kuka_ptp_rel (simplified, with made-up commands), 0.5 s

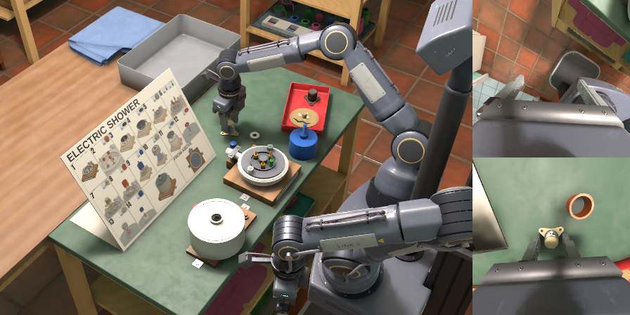R joints -5 54 12 64 -31 70 26, 600 -122 35, 0 0 -100, -2 -100 0, 45. L joints 17 -37 -20 135 -30 70 -2, 130 370 113, 0 0 -100, 42 -91 0, 110. Torso joints 416. Base. Camera -177 1031 1277, 39 -59 -71, -84 -55 0

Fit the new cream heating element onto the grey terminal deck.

R: PTP_REL {A1 0.05, A2 0.20, A3 -0.08, A4 -0.02, A5 -0.02, A6 -0.11, A7 -0.03}
R: GRIP(4.6)
